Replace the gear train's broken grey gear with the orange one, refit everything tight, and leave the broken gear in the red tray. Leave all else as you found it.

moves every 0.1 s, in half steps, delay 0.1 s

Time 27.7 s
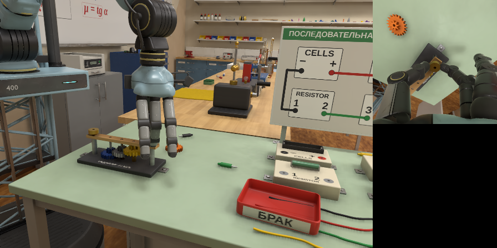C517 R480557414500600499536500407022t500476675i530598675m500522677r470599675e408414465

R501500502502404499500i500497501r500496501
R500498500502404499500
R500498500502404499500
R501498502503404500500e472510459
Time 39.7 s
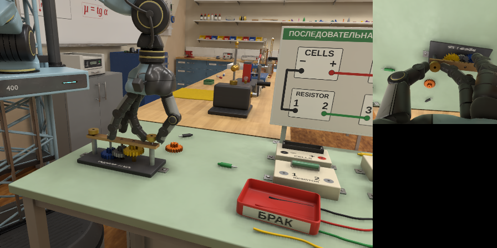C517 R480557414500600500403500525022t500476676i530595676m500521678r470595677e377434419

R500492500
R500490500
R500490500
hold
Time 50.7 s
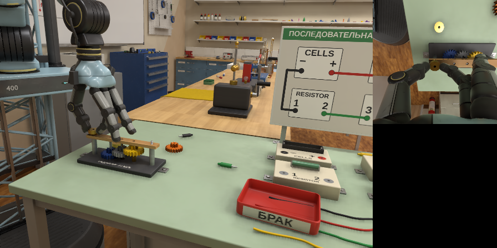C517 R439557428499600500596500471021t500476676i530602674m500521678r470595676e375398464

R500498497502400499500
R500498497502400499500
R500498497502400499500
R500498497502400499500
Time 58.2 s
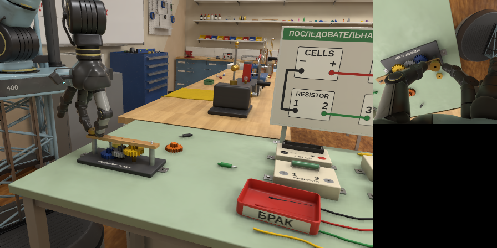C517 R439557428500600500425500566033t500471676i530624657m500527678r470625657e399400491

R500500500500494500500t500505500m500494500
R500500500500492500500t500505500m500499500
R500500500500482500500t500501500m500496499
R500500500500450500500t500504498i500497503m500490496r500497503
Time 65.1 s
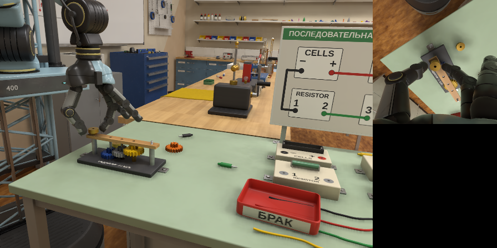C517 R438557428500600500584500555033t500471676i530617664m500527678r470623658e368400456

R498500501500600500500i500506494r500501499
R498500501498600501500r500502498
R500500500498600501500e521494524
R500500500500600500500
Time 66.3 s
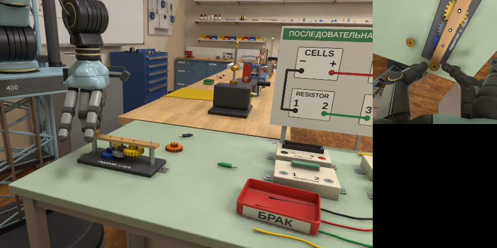C517 R438557428500600500492500400033t500471676i530624657m500527678r470622659e383397474

R500500500498594501500
R500500500498596501500
R500500500500596500500
R500500500500598500500
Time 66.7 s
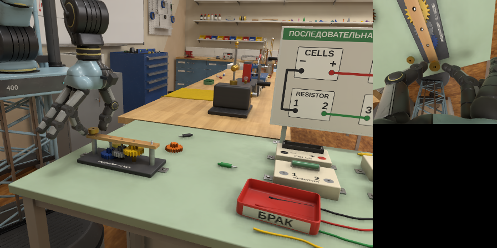C517 R439557428500600500429500430033t500471676i530624657m500527678r470622659e389397480

R500500500498598501500e521504522
R500500500498600501500
R499500498498600501500
R500502500500600503500
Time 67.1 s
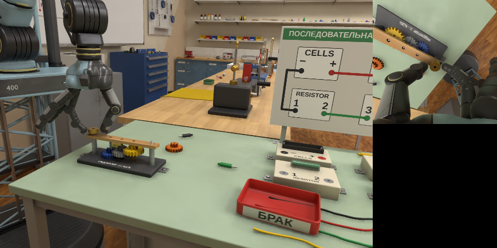C517 R439557428500600500400500496033t500471676i530624657m500527678r470622659e393398485

R500502500500600503500
R500500500498584501500
R500498500500546500500
hold
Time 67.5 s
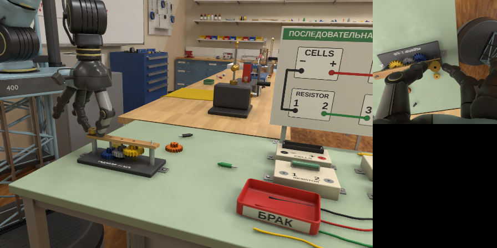C517 R439557428500600500422500562033t500471676i530624657m500527678r470622659e399400491

hold
hold
R500500500498496501500t500503500m500497500r500502498
Rt500505500m500494500
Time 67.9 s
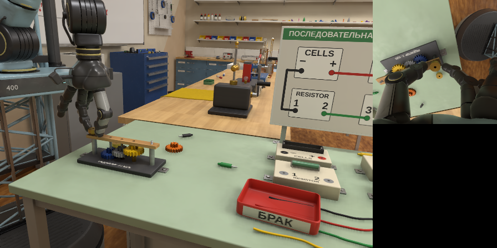C517 R439557428500600501426500567033t500471676i530624657m500527678r470622659e399400491

R500500500500496500500t500505500
R498500501500494500500t500505500m500498500r500503497
R500500500500490500500t500505500m500500499
R500500500500482500500t500502499i500499501m500494498r500503497
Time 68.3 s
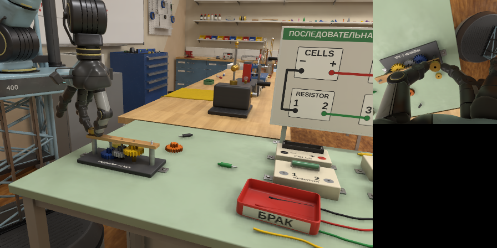C517 R438557428500600500423500564025t500475676i530624657m500524679r470621660e399400491

R500500500502450499500t500505498i500497503m500488496r500500499
R498500501502418499500t500508496i500494505m500483494r500496503
R500500500502402499500t500509497i500492506r500494505
R500500500502398499500i500492506m500485495r500495504
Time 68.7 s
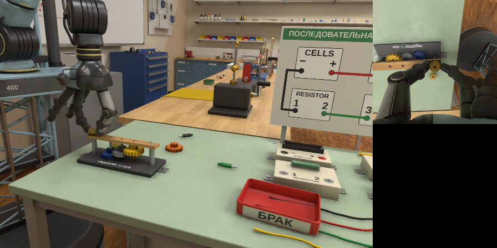C517 R438557428500600500406500534023t500476676i530622659m500522678r470617664e397399488

R500498500500400497500i500492506r500496503
R500498500500402497500i500492505r500496502
R498500501502404499500i500492505r500497502e472496469
R500500500502404499500t500510497i500492505r500498501
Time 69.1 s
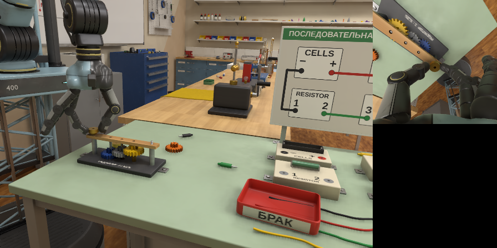C517 R439557428500600500408500460023t500476676i530611667m500522678r470610669e391398483

R500498500502404499500i500493504r500495503
R498498501500404500500i500493504
R498500501500404500500i500493504r500495503
R497500500502404499500
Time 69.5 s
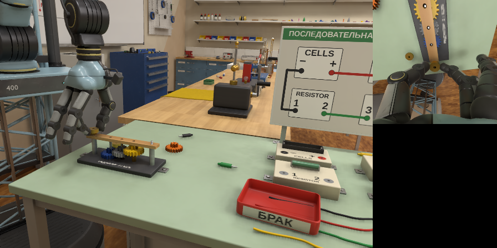C517 R439557428500600500457500410022t500476676i530602672m500522678r470605672e386397477

R499498498502404499500i500494503r500497501
R499498498502404499500
R499500498502404499500r500498501
R499500498502404499500r500496502
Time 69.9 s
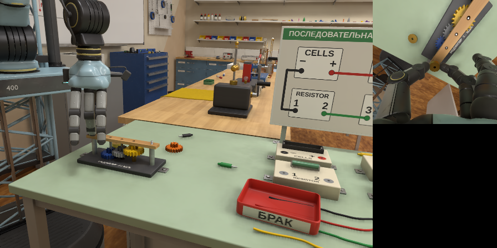C517 R439557428500600500527500404022t500476676i530596676m500522678r470601674e382397472

R499498498500404500500
R499498498500404500500e473504468
R499500498502402499500
R498500497503400500500r500498501
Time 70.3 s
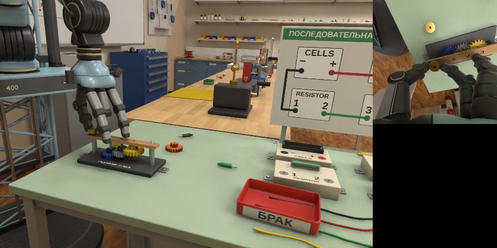C517 R439557428500600499584500446022t500476676i530595676m500522678r470597675e377398466

R499500498501400502500
R499500498500400500500
R499498498502400499500
R499498498502400499500
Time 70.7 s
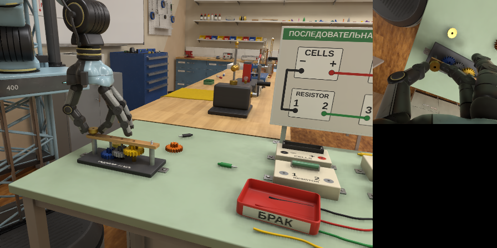C517 R438557428500600500598500518022t500476676i530595676m500522678r470596676e371399459

R499500498502400499500
R499498498500400500500
R500498497500400500500
R500500497500400500500
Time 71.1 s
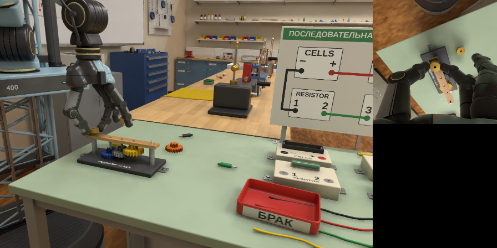C517 R438557428500600500560500580022t500476676i530595676m500522678r470596676e365401452

R499498498502398499500e464522455
R499498498502398499500
R500498497500400500500
R502498499500400500500
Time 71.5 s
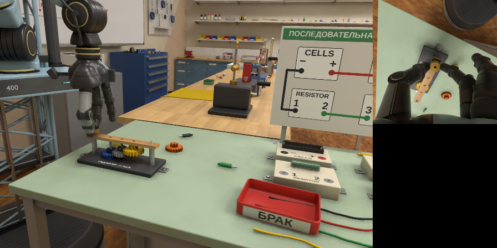C517 R438557428500600500489500599022t500477676i530595676m500522678r470596676e358406443

R500498500500400500500
R500498500502400499500
R500498500502402499500e463536450
R499498498499412498500
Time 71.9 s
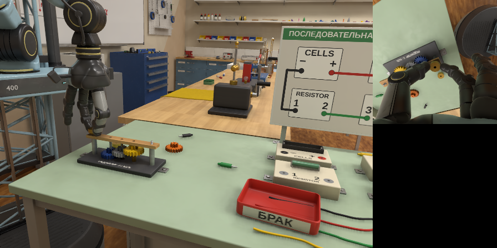C517 R438557428500600500424500565022t500477676i530595676m500522678r470596676e352412434

R500498500499448498500
R500498500
hold
R500498500500500500500
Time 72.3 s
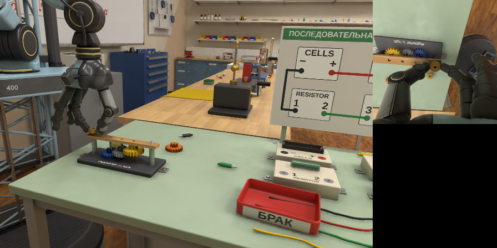C517 R438557428500600500404500529022t500477676i530595676m500522678r470596676e347416428

hold
hold
R500498500500504500500t500506498m500489497
R500498500500506500500t500502499m500497499
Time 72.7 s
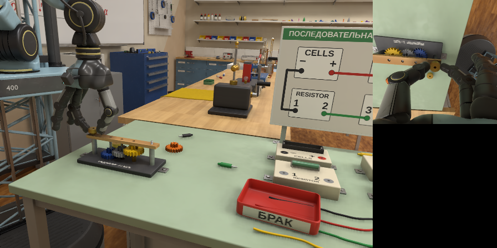C517 R438557428500600500404500528022t500477676i530595676m500522678r470596676e347416428

R500498500500512500500t500499500m500501500
R499498498500524500500
R500500500500554500500t500499500
R498500501500582500500t500499500m500501500
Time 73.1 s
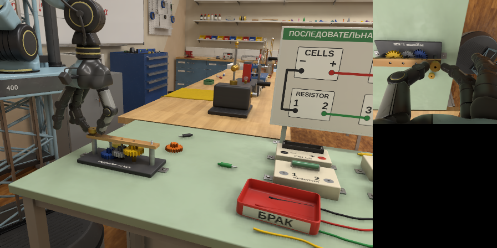C517 R438557428500600500408500538026t500475676i530595676m500524679r470596676e348415430

R500500503500594500500t500496500m500503500
R500500500500598500500t500495500m500504500e528472541
R500500500500600500500t500496500i500505498r500505497
R500500500501602502500t500498500i500517491m500501500r500516491
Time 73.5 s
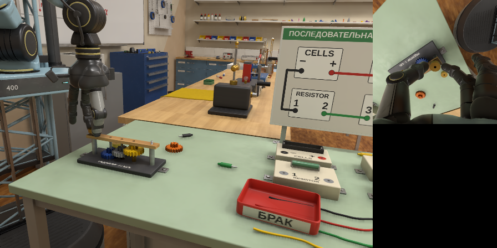C517 R438557428500600500450500587031t500472676i530595676m500527679r470596676e354408438

R500498500500600503500i500520489r500520488
R500498500498600501500i500518488r500516489
R500500500498600501500i500513490r500513490
R498500501500600500500i500509492r500509492
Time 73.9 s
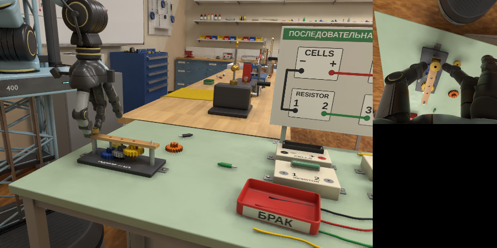C517 R438557428500600500523500597034t500470676i530614665m500528679r470614665e362403448

R500500500500600500500i500506495r500507495
R498498501498600501500
R501500502498600501500i500502499
R500500500498600501500
